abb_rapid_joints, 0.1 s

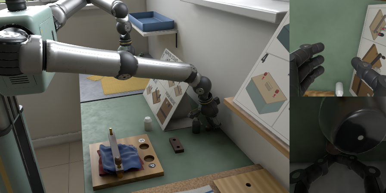R joints 77 -14 -142 13 -36 32 43, 775 -16 18, 31 16 -94, -28 96 7, 0, tips 0 -13 143, 23 99 132, 0 3 141, -23 100 132. L joints 123 58 -126 126 -74 10 -19, 425 299 191, 0 0 -100, 99 12 0, 46, tips 0 33 145, 23 -31 146, 0 -31 146, -23 -31 147. Torso joints 740. Base. Camera 377 -990 662, 9 90 -43, 99 -12 -6
T_ROB_R: MoveAbsJ [77.0,-14.1,-141.6,13.1,-36.1,32.4,43.4], vmax, fine, tool0;
T_ROB_R: g_MoveTo 0.0;
T_ROB_R: Set_thumb [0.0,-13.1,142.5];
T_ROB_R: Set_index [23.0,99.0,132.1];
T_ROB_R: Set_middle [0.0,2.8,141.3];
T_ROB_R: Set_ring [-23.0,99.7,131.8];
T_ROB_L: MoveAbsJ [123.2,58.0,-126.0,126.2,-74.2,9.5,-19.2], vmax, fine, tool0;
T_ROB_L: g_MoveTo 45.7;
T_ROB_L: Set_thumb [0.0,32.5,145.2];
T_ROB_L: Set_index [23.0,-30.9,146.5];
T_ROB_L: Set_middle [0.0,-30.9,146.2];
T_ROB_L: Set_ring [-23.0,-30.6,146.6];
Set_torso [740.2];
Set_base [0.0,0.0,0.0];

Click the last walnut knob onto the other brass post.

T_ROB_R: MoveAbsJ [76.9,-14.0,-141.5,13.1,-35.7,32.5,43.5], vmax, fine, tool0;
T_ROB_R: Set_thumb [0.0,-6.3,139.4];
T_ROB_R: Set_index [23.0,98.7,132.5];
T_ROB_R: Set_middle [0.0,-1.6,137.1];
T_ROB_R: Set_ring [-23.0,98.8,132.6];
T_ROB_L: g_MoveTo 45.4;
T_ROB_L: Set_thumb [0.0,32.5,145.3];
T_ROB_L: Set_index [23.0,-30.1,146.4];
T_ROB_L: Set_middle [0.0,-31.0,146.2];
T_ROB_L: Set_ring [-23.0,-30.7,146.6];
Set_base [0.1,0.0,0.0];
